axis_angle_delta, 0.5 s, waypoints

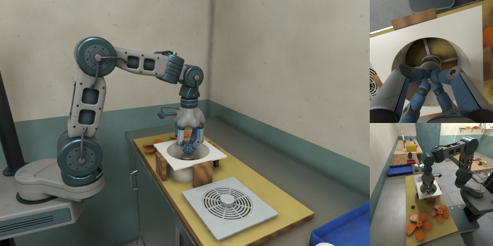R 542 -52 108, 0 0 -100, 80 60 0, 1, tips 0 -14 156, 9 0 156, 0 6 156, -8 0 157. Base. Camera 275 -739 473, 32 88 -34, 94 -34 1

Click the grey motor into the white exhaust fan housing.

position: 0.1 0.2 -1.7; rotation: 0.48 -0.88 -0.02 2.5; gripper: 0.0; thumb: 0.0 3.2 -2.5; index: -4.6 0.0 -4.7; middle: 0.0 -4.5 -4.8; ring: 4.7 0.0 -4.9
